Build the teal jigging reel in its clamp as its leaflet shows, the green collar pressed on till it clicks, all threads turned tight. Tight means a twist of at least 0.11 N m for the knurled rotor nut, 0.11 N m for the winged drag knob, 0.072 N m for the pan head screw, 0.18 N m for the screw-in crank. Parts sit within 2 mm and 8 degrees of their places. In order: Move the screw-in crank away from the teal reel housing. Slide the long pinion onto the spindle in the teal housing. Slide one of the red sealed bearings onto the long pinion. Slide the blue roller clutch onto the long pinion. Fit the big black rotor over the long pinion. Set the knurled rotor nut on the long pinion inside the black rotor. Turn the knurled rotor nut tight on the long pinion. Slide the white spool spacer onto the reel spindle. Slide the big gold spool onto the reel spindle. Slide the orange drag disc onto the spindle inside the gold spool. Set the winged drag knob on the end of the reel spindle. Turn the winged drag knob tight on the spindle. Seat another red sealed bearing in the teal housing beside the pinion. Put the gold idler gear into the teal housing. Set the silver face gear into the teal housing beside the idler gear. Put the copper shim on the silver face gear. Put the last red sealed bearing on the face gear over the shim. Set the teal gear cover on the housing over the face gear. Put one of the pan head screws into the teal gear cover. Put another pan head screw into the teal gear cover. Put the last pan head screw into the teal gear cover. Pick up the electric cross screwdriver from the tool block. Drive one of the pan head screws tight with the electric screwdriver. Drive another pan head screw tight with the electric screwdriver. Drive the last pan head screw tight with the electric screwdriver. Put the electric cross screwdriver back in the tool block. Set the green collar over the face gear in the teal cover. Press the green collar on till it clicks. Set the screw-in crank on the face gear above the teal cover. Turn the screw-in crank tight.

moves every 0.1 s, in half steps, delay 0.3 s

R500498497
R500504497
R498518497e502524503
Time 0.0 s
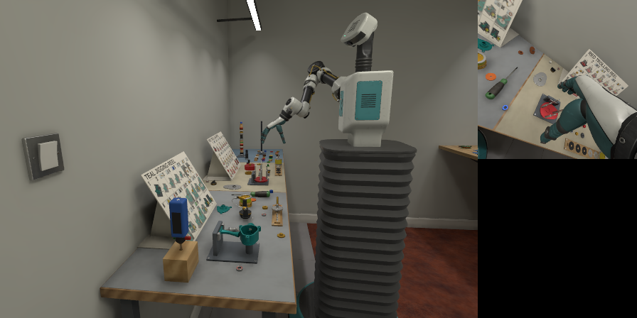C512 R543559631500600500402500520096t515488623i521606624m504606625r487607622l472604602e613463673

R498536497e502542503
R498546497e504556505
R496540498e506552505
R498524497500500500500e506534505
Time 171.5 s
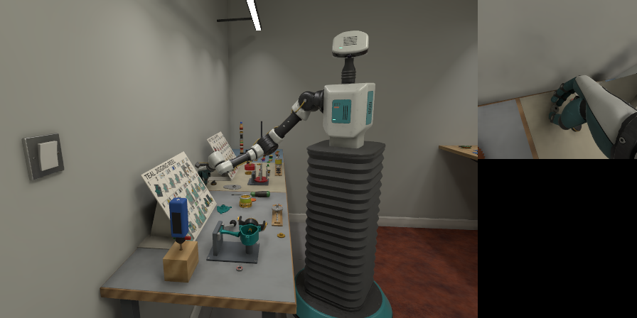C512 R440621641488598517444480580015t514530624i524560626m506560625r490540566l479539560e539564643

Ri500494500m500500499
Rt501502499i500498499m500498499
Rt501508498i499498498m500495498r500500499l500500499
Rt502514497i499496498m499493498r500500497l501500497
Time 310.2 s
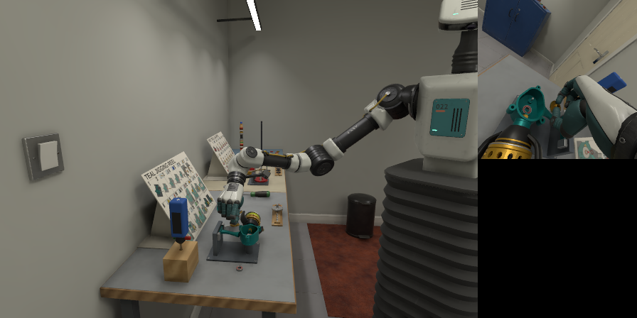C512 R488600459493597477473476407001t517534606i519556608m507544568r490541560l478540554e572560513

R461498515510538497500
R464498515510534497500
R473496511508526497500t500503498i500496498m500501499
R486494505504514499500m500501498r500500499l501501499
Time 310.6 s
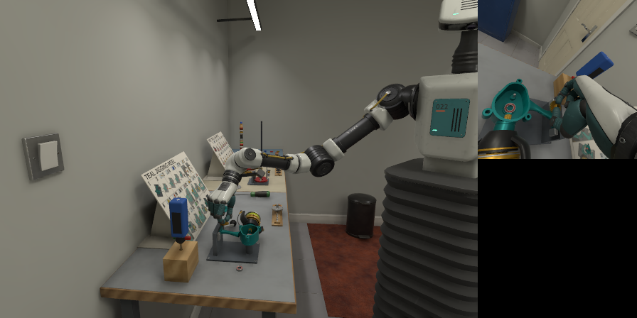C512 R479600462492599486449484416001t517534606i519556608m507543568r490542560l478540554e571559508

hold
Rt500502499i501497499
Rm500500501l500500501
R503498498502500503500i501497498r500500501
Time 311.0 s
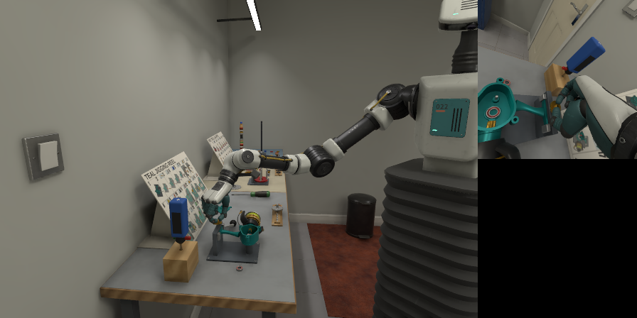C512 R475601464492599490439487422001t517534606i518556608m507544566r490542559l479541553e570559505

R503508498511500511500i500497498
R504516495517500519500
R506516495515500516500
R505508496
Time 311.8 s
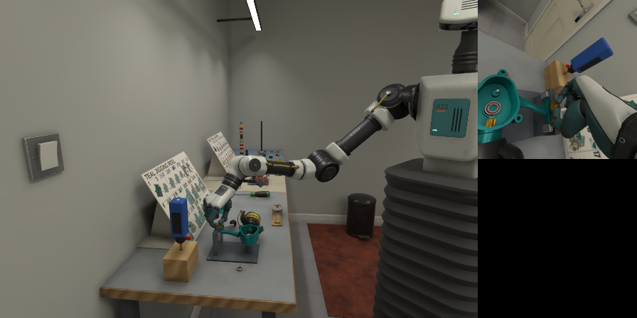C512 R475604464482598499440488421001t517534606i518556608m507544567r490542560l478541554e574563504

Rt500503499r500500499l500500499
Rt500502499i500498499
Rt500500501i499500500r500500501l500500501
Rt500498500i500502500r500500501l500500501
Rt500496500i499504500
Ri500503500
hold
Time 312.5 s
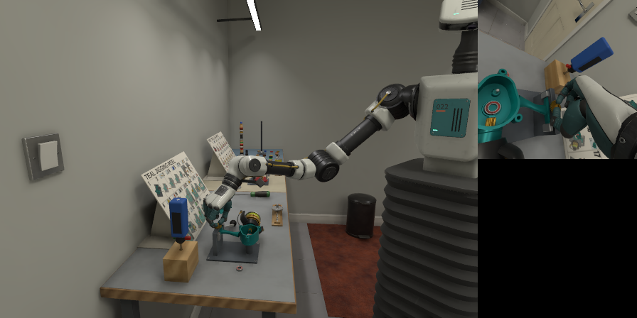C512 R475604464482598499440489421002t517534606i518557608m507544567r490542560l478541555e573563504

R501496502495500494500t500498501i500501500
R498494504485500484500t500498501
R498492504483500481500
R500492503
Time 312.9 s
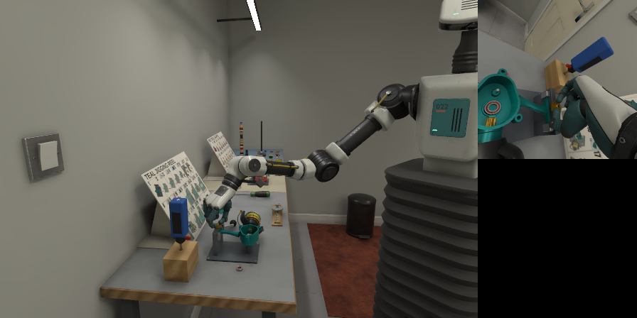C512 R475604464484599498440489421006t517531605i518560608m507544567r490542560l478541555e573562503

Rt501501501i500502500m500500501r500500501l501500501
Rt501502500i500501500m500499503r500500502
Rt500502500m500499504l500500502
R503496500500500500500m500500504r500500502
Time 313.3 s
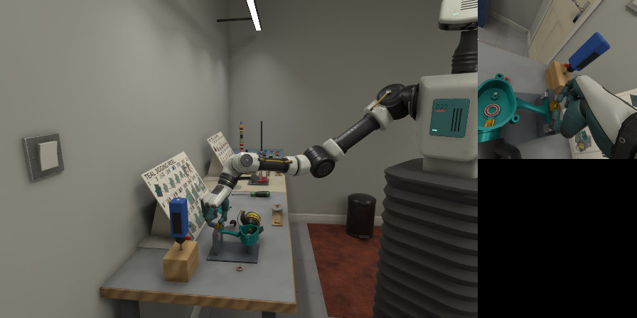C512 R474604464492599490439488422008t517530607i518561608m507544567r490542561l478541555e570559504

Rm500500503r500500502l500500502
Rm500500502
R502494499m500500502r500500502
Rt500505500i500495500r500499502l501498502
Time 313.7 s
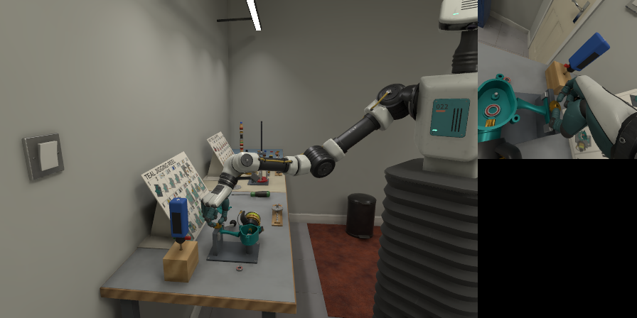C512 R475604464492599490439488422006t517532607i518562608m507544572r490542563l478541557e570559504

hold
Ri500494500
Rt500498499i500499499
Rt501500498i501497497m500500499r500500499l500501499
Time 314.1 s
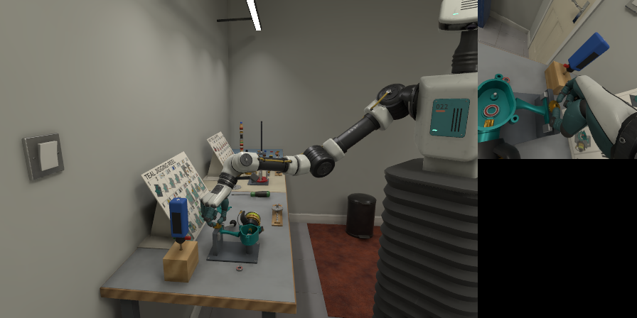C512 R474603464492599490439488422001t517535607i518559609m507544574r490541566l479539559e570558504

Rt501503497i501496497m500500497r500500497l500500497
Rt501503499i501498499
Rt500504499i500497500m500500497r500500497l501500497
Rm500500497r500500497
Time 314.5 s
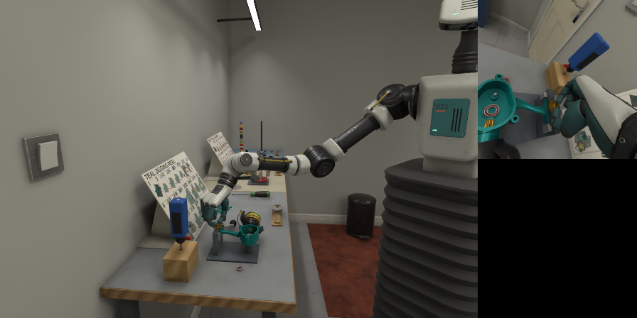C512 R474603464492599490439488422001t518534606i519556607m507544573r490541564l479539558e570558504

Rm500500497l500501498
Rm500500497r499501498l500501498
R503496500
R503488500t501504498m500501498r500501498l500501499
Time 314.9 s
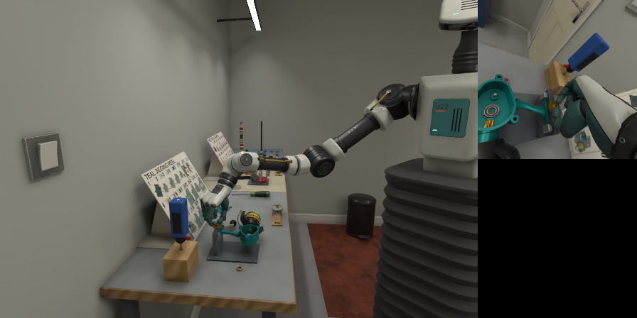C512 R474603464492599490439488422000t517535606i519556608m507544569r491540561l479539555e570558504

R504480499
R510470497498496501500t501505498i501496498m500500499l500501499
R518468494497490502500i501495498m500500498r500501498l500501498
R533474487494478502500
R547484479492468503500
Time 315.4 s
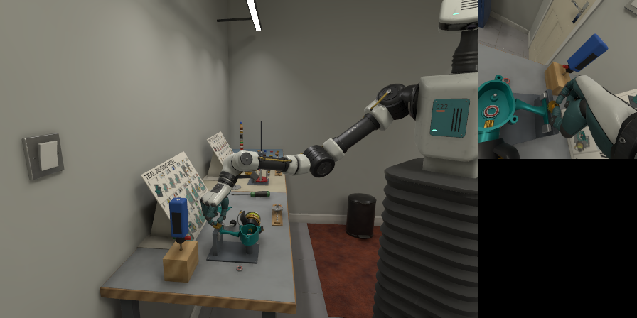C512 R475601464492599490439488421000t518535606i518556608m507545566r490542559l478541553e570558505

R554492476492462503500
R556494474491460505500i501495497m500501499r499501499
R556494474490460503500
R556494474490462503500
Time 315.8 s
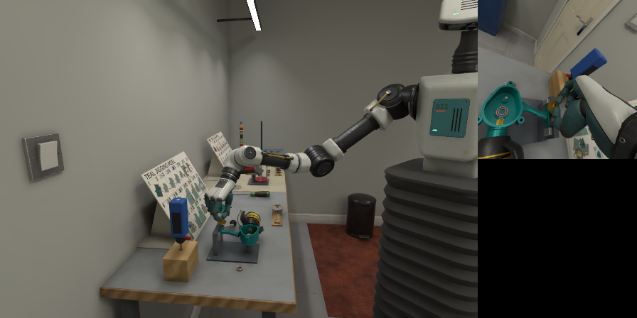C512 R481598461492599485453484413000t518535606i519556609m507545564r490542557l478542552e572560510

R554500478491468502500
R549504482494474502500
R546512487496484501500
R541514491
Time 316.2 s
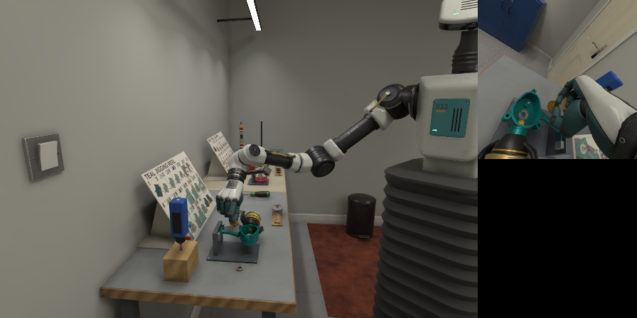C512 R492597456495597478478477405001t518535606i519556609m507545563r490543556l478542551e574561513

R528512496
hold
hold
hold
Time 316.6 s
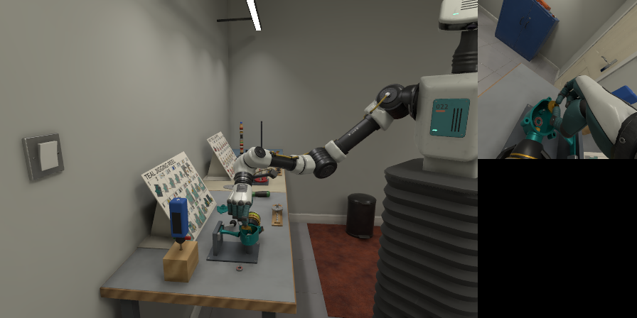C512 R500600453496597475487475404001t518535606i519556609m507545563r490543556l478542551e577564516

hold
R502504499502500499500
R502512499
R502518499503500500500
R500516500503500500500
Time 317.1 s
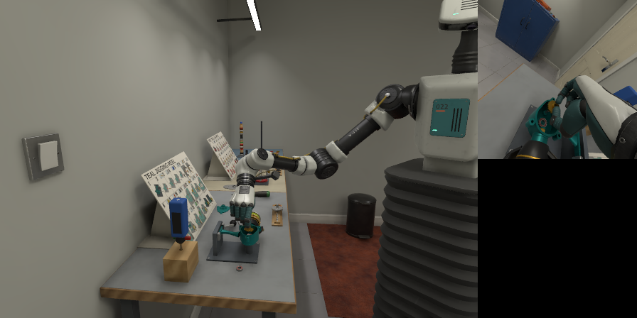C512 R500601453497597475487475404001t518535606i519556609m507545563r490543556l478542551e577564516

R502512499503500500500
R502508499
hold
R503500500
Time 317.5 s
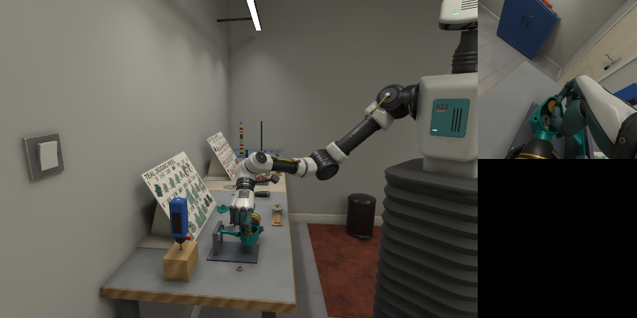C512 R500605453497597477487476404001t518535606i519556609m507545563r490543556l478542551e577565514

R502498499
hold
R502498499
R504498499
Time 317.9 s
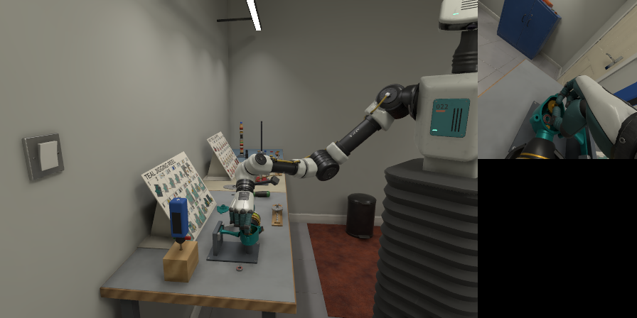C512 R500606453497597477487477404001t518535606i519556608m507545563r490543556l478542551e577565513

hold
hold
R503498500
hold
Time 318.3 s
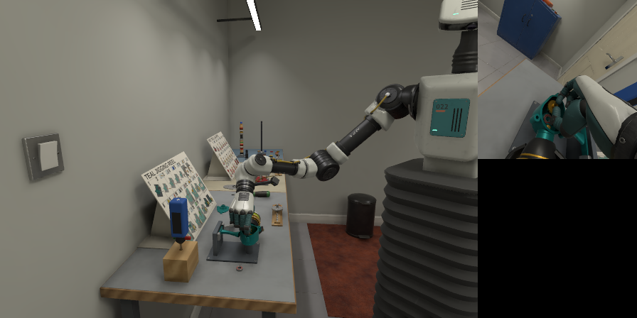C512 R500607453497597477487477404001t518535606i519556608m507545563r490543556l478542551e577565513

hold
Rt500504498i500496498
Rt500501499i500499499
Rt500499500i500501500
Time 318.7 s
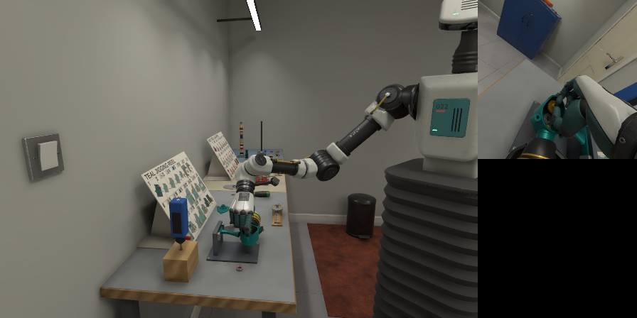C512 R500607453497597477487476404001t518535606i519556608m507545563r490543556l478542551e577565513

Rt500497500i500504500
Rt500496500
Rt500499500
hold
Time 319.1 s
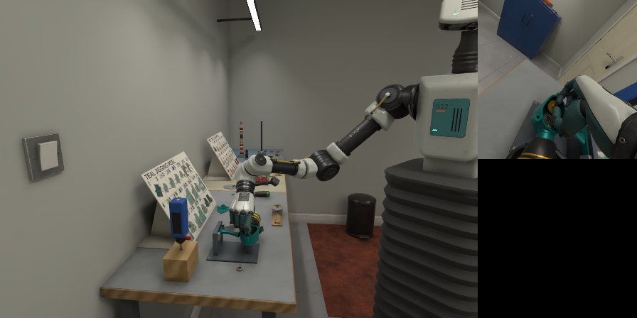C512 R500607453497597477487477404002t518534606i519557608m507545563r490543556l478542551e577565513

hold
Ri499502501
R503488500
R502478503
R502464506i500502500m500499502r500499502l500499501
R503456508i500501499m500499505r500498503l500498504
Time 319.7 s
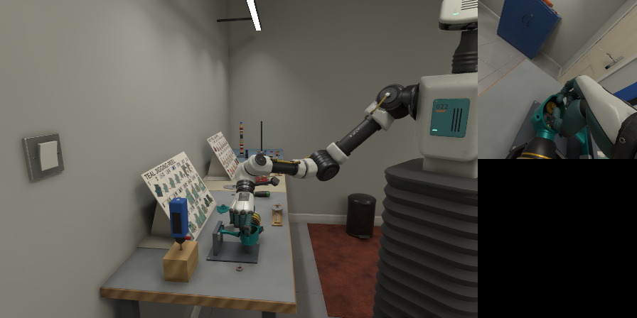C512 R500607453497597477487476404005t518533606i518560608m507545563r490543556l478542551e577565513

R505450506i500500499m500500506r501497504l500499504
R505454506m499500506r500499506l500500503
R505470504m499499505l501500503
Rm500500502r500500504
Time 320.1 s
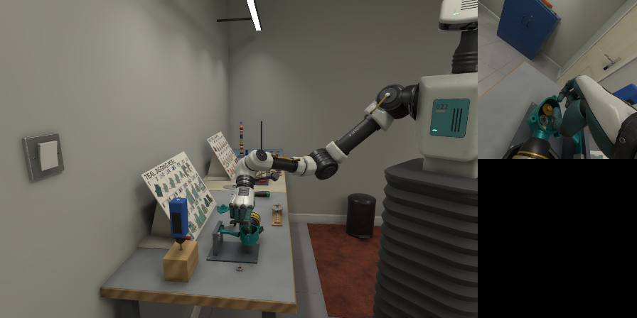C512 R500600455497597477487477404005t518533606i518562608m507544567r490541559l478540554e577563517

R502494499m500500502
R502496499m500500502r500500502l500500501
Rl500500501
Rt500499501i500501502
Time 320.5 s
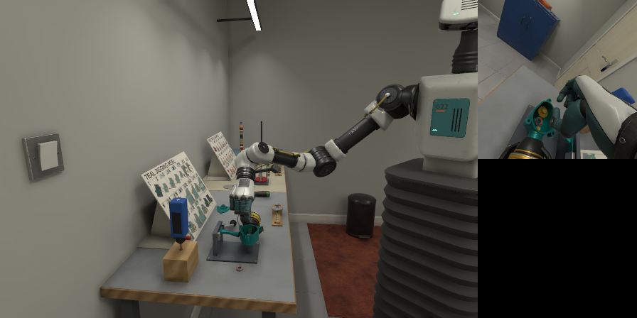C512 R500596455497597477487477404005t518533606i518562608m506544572r490540565l478540558e576562518

Rt500493508i499510511m499501512
Rt500476517i500525517m498513534
Rt498463516i504536513m498543547l500499501
Rt500469508i504528505m499557536
